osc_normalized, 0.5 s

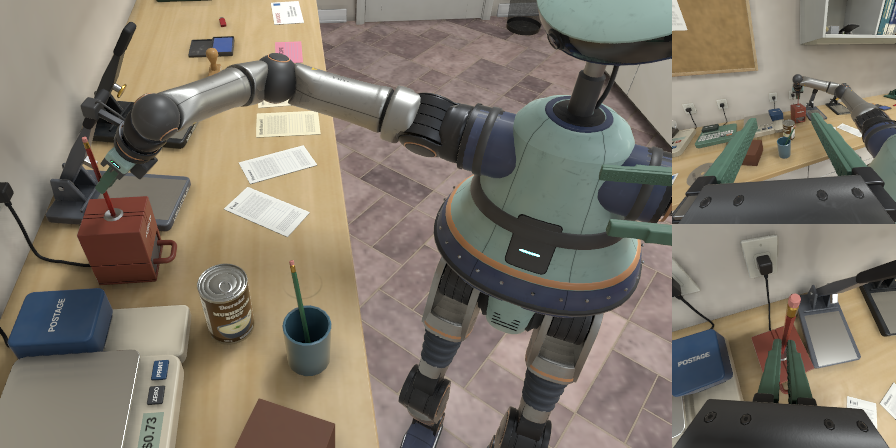R 389 -699 218, 6 -65 -76, -100 -10 1, 8. L 315 67 430, 24 -97 -7, -97 -24 5, 80. Camera 879 0 847, -64 -33 -69, -45 89 0

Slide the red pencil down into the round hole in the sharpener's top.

[0.000, -0.002, -0.077, 0.000, 0.000, 0.000, 1.00, 0.000, 0.000, 0.000, 0.000, 0.000, 0.000, -1.00]
